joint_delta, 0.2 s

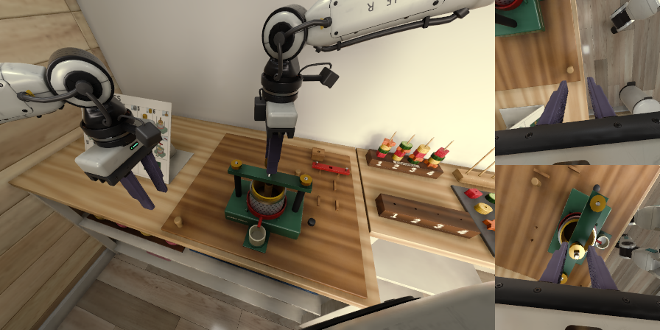R joints 134 28 -130 101 -54 70 158, 446 -153 240, 0 0 -100, -97 26 0, 38. L joints 102 35 -94 103 -79 91 -52, 439 130 204, -1 0 -100, -86 50 0, 39. Torso joints 377. Base. Head -14 45. Camera 149 -19 549, 69 -17 -71, -24 -97 0

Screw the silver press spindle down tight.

R475517535501471522273500 L499500500500499499500500 T501 B500500500 E501500
